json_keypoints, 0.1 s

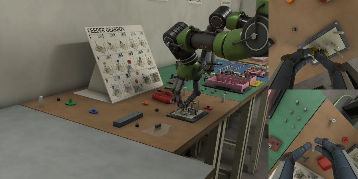R 403 -289 118, -1 0 -100, -71 70 0, 8, tips 0 -13 145, 12 12 147, -12 12 147. L 358 29 50, 5 5 -100, -63 -78 -7, 4, tips 0 11 144, 12 -13 147, -12 -8 145. Base. Camera -87 1169 391, 48 -84 -25, -86 -51 9
{"right": {"points": [404.0, -288.5, 237.5, 413.2, -298.6, 117.5, 393.4, -279.0, 117.5], "thumb": [0.0, -13.1, 145.3], "index": [11.5, 12.1, 146.5], "middle": [-11.5, 11.7, 146.5]}, "left": {"points": [351.7, 23.1, 169.5, 350.1, 19.5, 49.0, 365.2, 38.1, 50.7], "thumb": [0.0, 10.5, 144.1], "index": [11.5, -13.4, 146.5], "middle": [-11.5, -7.9, 144.9]}, "base": [0.0, 0.0, 0.000]}

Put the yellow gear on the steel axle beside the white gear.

{"right": {"points": [403.9, -288.5, 237.5, 413.1, -298.7, 117.5, 393.2, -279.0, 117.5], "index": [11.5, 12.2, 146.5], "middle": [-11.5, 11.4, 146.4]}, "left": {"points": [351.6, 23.0, 169.6, 350.4, 19.9, 49.1, 364.8, 37.7, 50.7], "thumb": [0.0, 11.5, 144.1], "index": [11.5, -11.4, 145.5], "middle": [-11.5, -10.9, 145.9]}, "base": [0.1, -0.1, 0.000]}
